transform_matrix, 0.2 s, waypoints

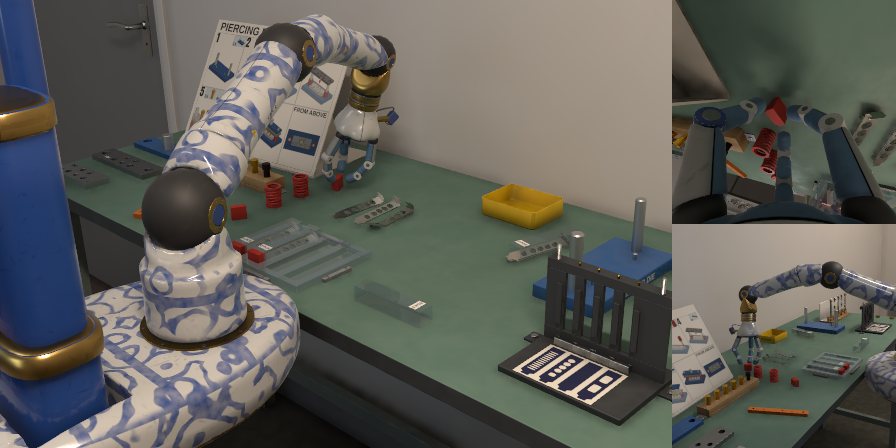R 611 290 34, -13 26 -96, -55 -82 -15, 35, tips 0 -32 147, 10 6 147, -28 16 146. Base. Camera -534 -980 663, 61 69 -40, 74 -67 -4
matrix: 0.824 -0.552 -0.128 0.611 -0.510 -0.821 0.259 0.290 -0.248 -0.148 -0.957 0.034; gripper: 0.035; thumb: 0.000 -0.032 0.147; index: 0.010 0.006 0.147; middle: -0.028 0.016 0.146
base: 0.000 0.000 0.000

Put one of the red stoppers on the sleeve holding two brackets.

matrix: 0.824 -0.552 -0.126 0.611 -0.510 -0.820 0.259 0.290 -0.247 -0.149 -0.958 0.022; index: 0.010 0.007 0.147
